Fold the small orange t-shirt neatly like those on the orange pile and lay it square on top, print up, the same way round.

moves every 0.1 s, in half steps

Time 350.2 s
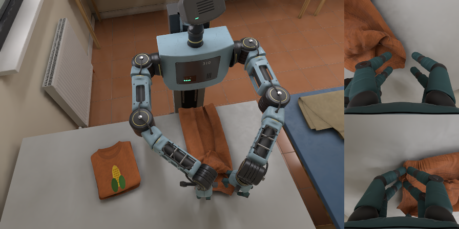C557 R517731299503600500503500600000t519502630i519517630m481510632r481494632e459669351 L550723301496600503582505444039t519528631i519472631m481472632r481528631e586666368

L494526497
L496522499
hold
hold
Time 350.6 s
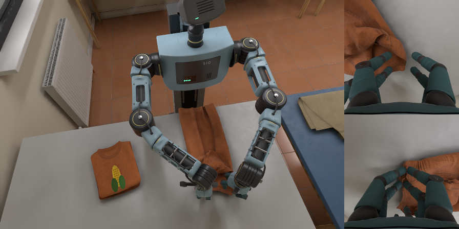C557 R517731299503600500503500600000t519502630i519517630m481510632r481494632e459669351 L549727301496600503583505444039t519528631i519472631m481472632r481528631e584668368

hold
hold
L501506504
L501514504
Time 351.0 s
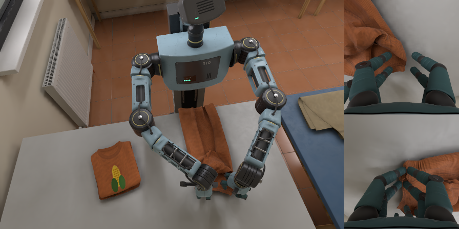C557 R517731299503600500503500600000t519502630i519517630m481510632r481494632e459669351 L549728301496600503583505444039t519528631i519472631m481472632r481528631e584668368

L501520506
L501520506
L501518506
L501514506
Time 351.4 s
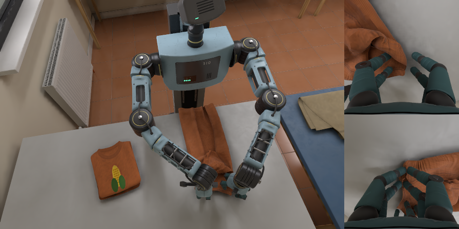C557 R517731299503600500503500600000t519502630i519517630m481510632r481494632e459669351 L549731301496600503583505444039t519528631i519472631m481472632r481528631e585669369

L501510506
L501506504
hold
hold
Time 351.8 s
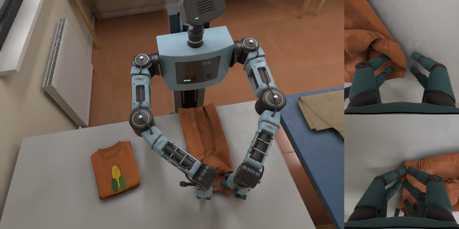C557 R517731299503600500503500600000t519502630i519517630m481510632r481494632e459669351 L550733301496600503583505444039t519528631i519472631m481472632r481528631e585670369

L499500504
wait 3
Lt500494500i500505500m500506500r500495500
L497498504
Lt500494500i500505500m500506500r500495500
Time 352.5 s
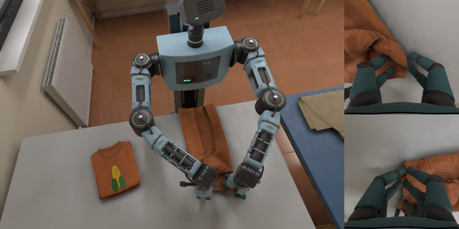C557 R517731299503600500503500600000t519502630i519517630m481510632r481494632e459669351 L549733301496600503583505444031t519523631i519476631m481476632r481524631e585670369

L497498506t500494500i500506500m500506500r500495500
L497498506t500494500i500506500m500506500r500495500
Lt500494500i500506500m500506500r500495500e496494499
Lt500494500i500506500m500506500r500495500
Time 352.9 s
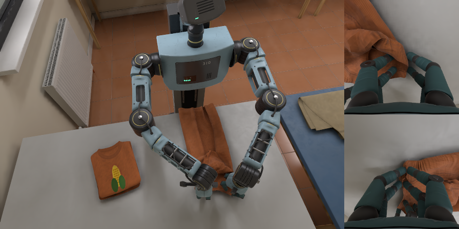C557 R517731299503600500503500600000t519502630i519517630m481510632r481494632e459669351 L549733302496600503583505444019t519517631i519481631m481482632r481520631e585670369

L497498504t500494500i500506500m500506500r500495500
Lt500494500i500506500m500506500r500495500
Lt500494500i500506500m500507500r500495500
Lt500494500i500506500m500507500r500495500
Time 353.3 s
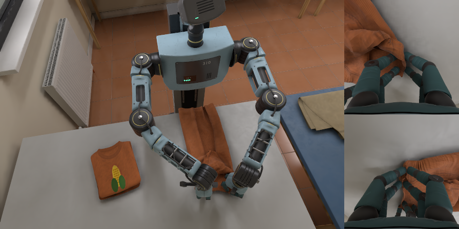C557 R517731299503600500503500600000t519502630i519517630m481510632r481494632e459669351 L549733302496600503583505444004t519509632i519488632m481489632r481514631e585669369

L499500504t500494500i500506500m500507500r500495500
Lt500494499i500507499m500507499r500494499
L499500504t500493499i500508499m500507499r500494500
L499500504t500497499i500503499m500507499r500494500
L499500504
L499500504m500504498r500492498
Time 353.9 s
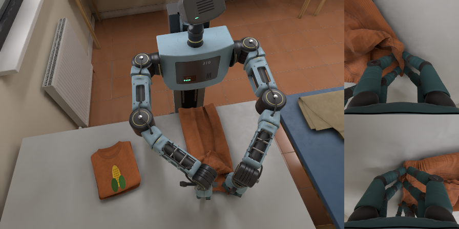C557 R517731299503600500503500600000t519502630i519517630m481510632r481494632e459669351 L548733302496600503583505444001t519506632i519489633m481494633r481510633e585669369

Lt500490496i500514494m500513494r500487494
Lt500480489i500529484m500528483r500473484
Lt500472482i500541471m500539469r500461471
Lt500471479i500543467m500542465r500459467
hold
Lt500471480
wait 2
R499498504 L499494504494500501500
R499496504 L501490506487500504500
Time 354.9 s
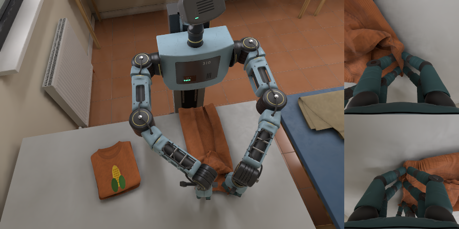C557 R517731299503600500503500600000t519502630i519517630m481510632r481494632e459669351 L548733302496600502583504444000t519505632i519490632m481494633r481509633e586669369

R499492504 L501484508483500506500
R499490506 L501482510483500506500
R499490508 L501482510481502505500
R499488508500500498500 L501482510481502505500
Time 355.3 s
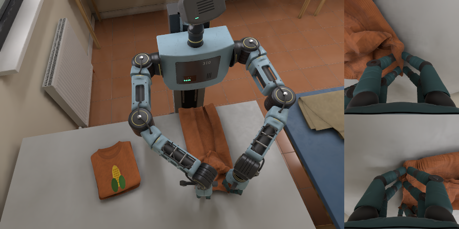C557 R517730299503600500503500600000t519502630i519517630m481510632r481494632e459668351 L548730303494600493582501443000t519505632i519490632m481494633r481509633e594669371

R499488510 L498480512481504509500
R499486510501498496500 L498480514480506513500
R496484514499498494500 L500480516482506516500
R496480516499498494500 L499482518482508516500
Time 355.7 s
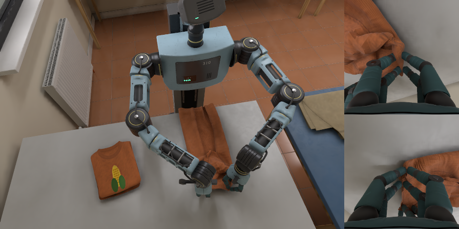C557 R517727301506600500503500600000t519502630i519517630m481510632r481494632e456668351 L548727305486597481581500441000t519505632i519490632m481494633r481509633e603669374

R496480518499498494500 L499482518482508516500
R496478518501498494500 L499480520480508515500
R496478518501496494500 L499480518480508515500
R496478518 L499480520480508515500e548500533
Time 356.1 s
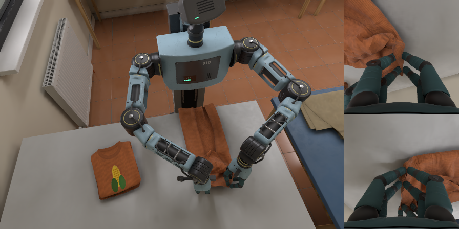C557 R516724303509600500501500600000t519502629i519517630m481510632r481494632e452667351 L548724307477593471578500438000t519505632i519490632m481494633r481509633e611669379

R498478518501496496500 L499480520482512516500
R497476520501496496500 L499478520484514516500
R497474522501496496500 L497474522486516514500
R495474523501496496500 L497474524488516514500
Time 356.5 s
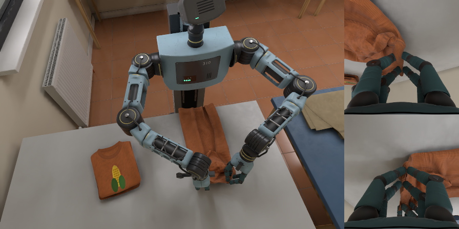C557 R516721306511599500499500600000t519502629i519517630m481510632r481494632e448666351 L548721309469588465574500433000t519505632i519490632m481494633r481509632e618669384

R495472523501496496500 L497474524488516512500
R495472523501496496500 L499472524488516512500
R495474520501496496500 L499474522488518514500
R498478518501496496500 L499478520488518514500
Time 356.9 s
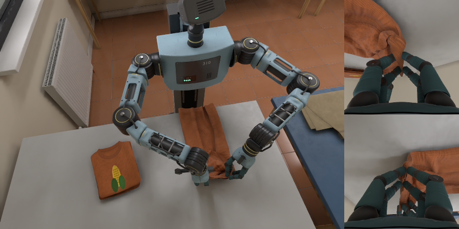C557 R515716309513599500497500600000t519502629i519517630m481510632r481494632e445665352 L547716313458583462567500426000t519505632i519490632m481494633r481509632e623670389

R498482516501496496500 L498484516488518514500
R498486512501496496500 L499488510488516512500
L499492506491512509500
hold
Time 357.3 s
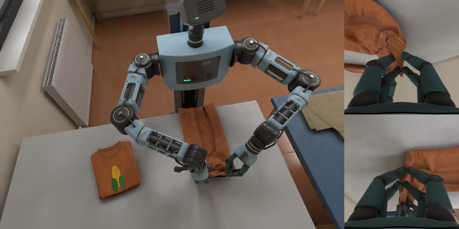C557 R515714311515599501495500600000t519502629i519517630m481510632r481494632e443664352 L547714315450577462560500420000t519505632i519489632m481494633r481509632e626671392

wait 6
R498498502
hold
hold
R497490510 L499490510498506502500
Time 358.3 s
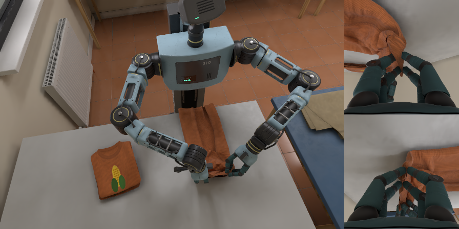C557 R515714311515599501495500600000t519502629i519517630m481510632r481494632e443664352 L547714315449577461560500420000t519505632i519489632m481494633r481509632e626672393

R496482518500498498500 L498482518497512506500
R495476523 L499474524497518508500
R494472525500496498500 L496472526497520508500
R494472525 L497472524495520507500
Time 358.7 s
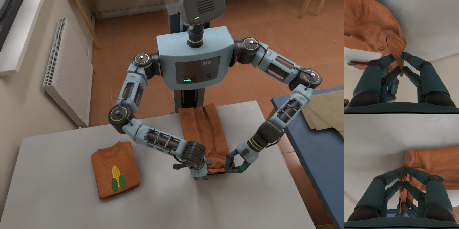C557 R515711314516599501494500600000t519502629i519517630m481510632r481494632e441664353 L546711318444574464554500416000t519505632i519489632m481494633r481509632e628671395

R494472525500496500500e488484502 L497474524495520507500
R497474524500496498500 L497476524495520507500
R497474524500496498500 L497474524497520508500
R497476524500496498500 L497476524497520508500
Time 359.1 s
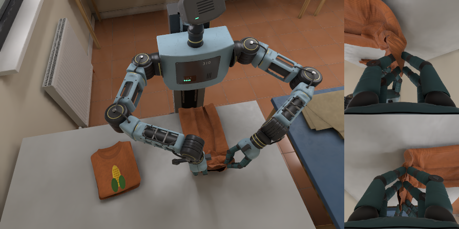C557 R514707317516599501492500600000t519502629i519517630m481510632r481494632e438661353 L546707321438572468545500411000t519505632i519489632m481494633r481509632e630672397

R497474524 L497474522497520508500
R496474526498496500500 L497476524495520505500
R494474527496496499500 L496476526495520503500r500460468
R494474529494496499500 L496474528494520501500e505488505
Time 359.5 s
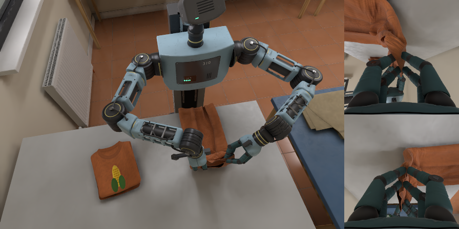C557 R514703321517599501490501599000t519502629i519517630m481510632r481494632e436660354 L546703325432569475534499406000t519505632i519489632m481494633r481509632e631672399

R494474529494498499500 L494474527494520501500e504488503
R494476527492498499500 L494474525494518499500e504490503
R496476526492498499500 L495476523494518501500
R497480520492496499500 L497482520496518501500
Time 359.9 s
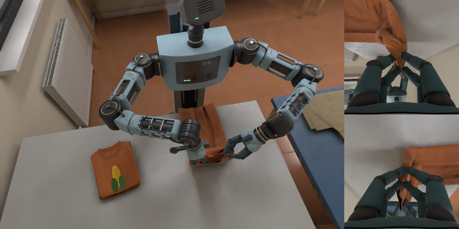C557 R513699325518598497489505599000t519502630i519517630m481510632r481494632e433659355 L545700328429568479525496403000t519505632i519489632m481494633r481509632e632670399

R498486516494496499500 L498486514496518501500
R499492510 L499492510
L497494506498508500500
hold
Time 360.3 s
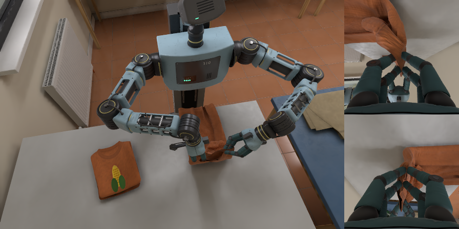C557 R513697327518598494487508599000t519502630i519517630m481510632r481494632e432658355 L545697331427567484517494402000t519505632i519489632m481494633r481509632e631671399

hold
L500500502
hold
L500500502
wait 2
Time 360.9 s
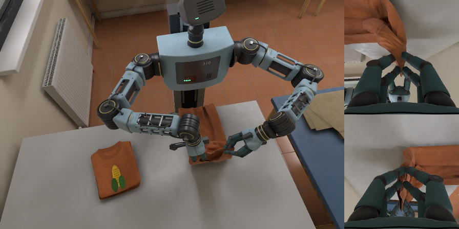C557 R513697327518598494487508599000t519502630i519517630m481510632r481494632e432658355 L545697331427567484516494401000t519505632i519489632m481494633r481509632e631671399

B495500500
B483500500
B467500500
B454500500
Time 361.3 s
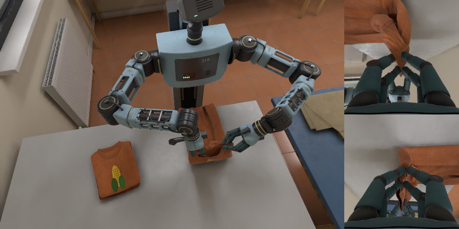C557 R512698335518598495487508599000t519502630i519517630m481510632r481494632e431658363 L543698339427567485516495401000t519505632i519489632m481494633r481509632e631670407

B447500500
B446500500
B450500501
B461500501
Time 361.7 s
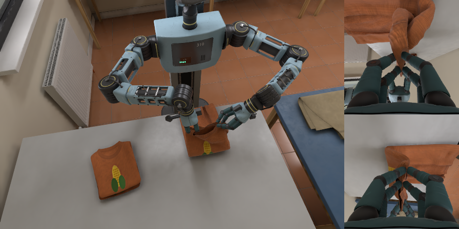C557 R508697359518598494487508599000t519502630i519517630m481510632r481494632e428658385 L540697363427567484516494402000t519505632i519489632m481494633r481509632e627671429

B476500500
hold
hold
hold
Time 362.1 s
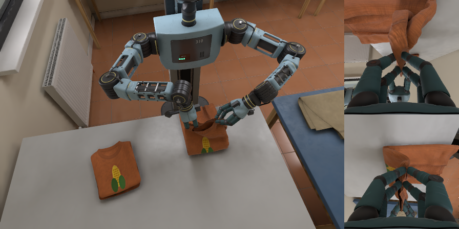C557 R508697362518598494487508599000t519502630i519517630m481510632r481494632e427658391 L540697366427567484516494401000t519505632i519489632m481494633r481509632e626671435

hold
hold
hold
hold
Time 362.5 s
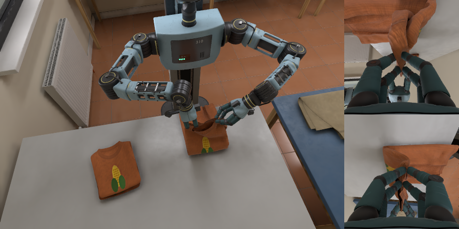C557 R508697362518598494487508599000t519502630i519517630m481510632r481494632e427658391 L540697366427567484516494401000t519505632i519489632m481494633r481509632e626671435

hold
hold
hold
hold
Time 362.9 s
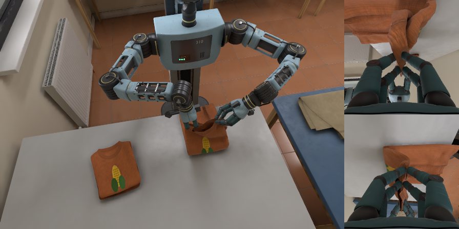C557 R508697362518598494487508599000t519502630i519517630m481510632r481494632e427658391 L540697366427567484516494401000t519505632i519489632m481494633r481509632e626671435

hold
hold
R498498498 L500498498 B499500500
R501498494 L501498494 B497500500
R501498490 L501498490 B494500500
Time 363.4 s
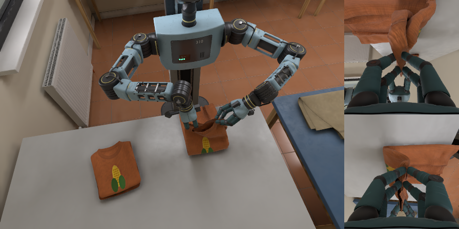C557 R508697362518598494487508599000t519502630i519517630m481510632r481494632e427658391 L540698366427567484516494401000t519505632i519489632m481494633r481509632e626671435

R502498484 L500498484 B491500500
R503498478 L501498478 B489500500
R502498472 L502498472 B487500500
R503500466 L505498466 B486500500
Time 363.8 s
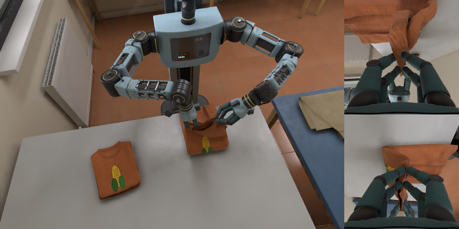C557 R508697363518598495487508599000t519502630i519517630m481510632r481494632e429658395 L540697367427567484516494401000t519505632i519489632m481494633r481509632e624671437

R503500464 L505498464 B486500499
R505500464 L505498462 B486500499
R505500464 L503500464 B485500500
R503498464 L505500466 B486500500
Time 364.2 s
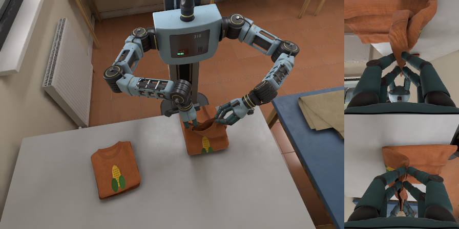C557 R508697363518598495487508599000t519502630i519517630m481510632r481494632e431658401 L539697367427567485516495401000t519505632i519489632m481494633r481509632e620671440

R504498470 L504498470 B488500500
R502498472 L504498472 B490500500
R501500478 L501500476 B492500500
R500500484 L500500484 B495500500
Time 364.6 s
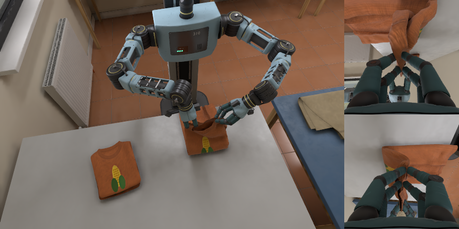C557 R508697363518598495487508599000t519502630i519517630m481510632r481494632e433658404 L540697367427567485516495401000t519505632i519489632m481494633r481509632e617672441

hold
hold
hold
hold
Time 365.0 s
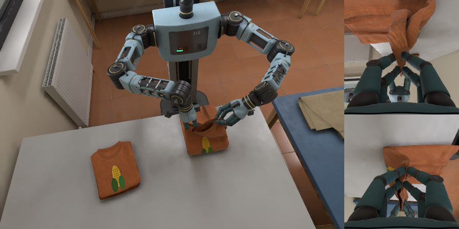C557 R508697362518598494487508599000t519502630i519517630m481510632r481494632e434658405 L539698366427567484516494401000t519505632i519489632m481494633r481509632e616672441

hold
B497500500
B486500500
B471500500
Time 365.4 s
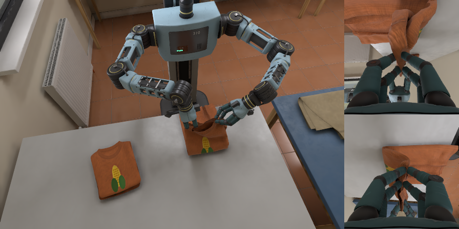C557 R508698363518598495487508599000t519502630i519517630m481510632r481494632e433658407 L539698367427567485516495401000t519505632i519489632m481494633r481509632e616672444

B458500500
B452500501
B454500501
B464500500
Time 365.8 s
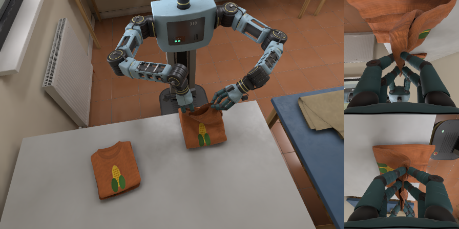C557 R505696385518598494487509599000t519502630i519517630m481510632r481494632e430658426 L537697389427567484516494402000t519505632i519489632m481494633r481509632e614672463

B481500500
hold
hold
hold
